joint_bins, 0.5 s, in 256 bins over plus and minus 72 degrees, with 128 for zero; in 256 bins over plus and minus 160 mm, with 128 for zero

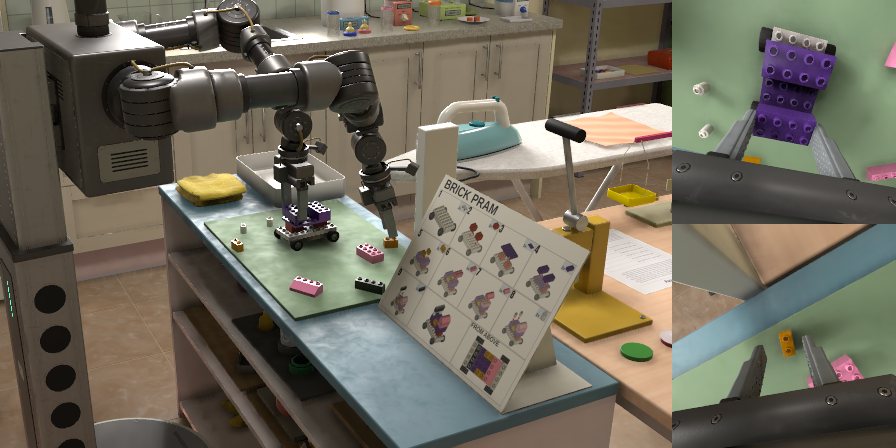R joints 94 11 -125 76 -57 -3 -4, 641 -175 57, 24 -8 -97, -33 -94 0, 43. L joints 100 -11 -119 89 -59 10 11, 462 -47 94, 0 0 -100, 1 -100 0, 62. Torso joints 715. Base. Camera -427 -1751 842, 47 80 -38, 86 -51 0

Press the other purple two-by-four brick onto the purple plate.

128 128 128 128 128 128 128 63 128 128 128 128 128 128 128 117 128 128 128 128
